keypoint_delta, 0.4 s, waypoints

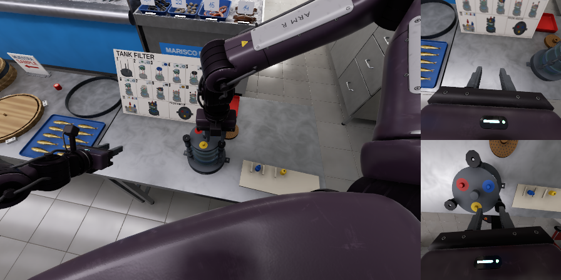R 17 494 311, 0 100 0, 100 0 -4, 37. L -334 526 290, 14 70 70, 98 -1 -19, 40. Base. Head -17 58. Camera 713, 0 85 52, 100 0 0

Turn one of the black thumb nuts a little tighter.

R519514497506500473495500527 L501500501 B500500500
